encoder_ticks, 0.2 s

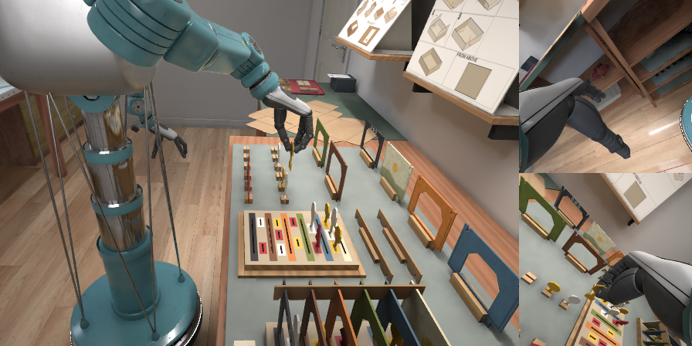R joints 41 51 -76 108 10 -69 81, 446 -264 1010, 6 -9 -99, 98 -18 8, 0, tips 15 39 124, 21 54 126, 4 55 125. L joints 15 36 -116 60 -49 -49 153, 145 310 718, -1 0 -100, -100 0 1, 96, tips 15 12 123, 21 -106 124, 4 -106 125. Torso joints 537. Base. Camera 211 -911 1317, 21 85 -49, 98 -21 5
2517,2625,1188,3278,2159,1264,2966,0,15,39,124,21,54,126,4,55,125,2220,2453,727,2731,1485,1487,3792,96,15,12,123,21,-106,124,4,-106,125,537,0,0,2048

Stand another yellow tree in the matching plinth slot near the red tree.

2507,2705,1190,3284,2171,1319,2954,0,15,43,123,21,50,124,4,54,125,2220,2454,727,2734,1486,1487,3790,96,15,12,123,21,-106,124,4,-106,125,536,0,0,2048
